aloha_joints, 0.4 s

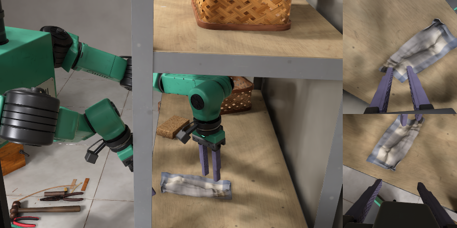R joints 101 14 -122 123 51 -55 91, 396 97 640, 37 27 -89, 57 -82 -1, 80. L joints 60 32 -48 69 -129 98 -94, 545 184 649, 11 7 -99, -89 45 -6, 30. Torso joints 511. Camera 768 -787 1312, -30 85 -44, 94 34 3
[1.055, 0.559, -0.844, 1.204, -2.254, 1.708, -1.636, 0.38, 1.764, 0.239, -2.131, 2.144, 0.886, -0.966, 1.585, 0.99, 0.511]

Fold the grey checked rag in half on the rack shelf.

[0.990, 0.609, -0.770, 1.229, -2.190, 1.712, -1.395, 0.38, 1.782, 0.270, -2.140, 2.171, 0.899, -0.939, 1.519, 1.00, 0.511]
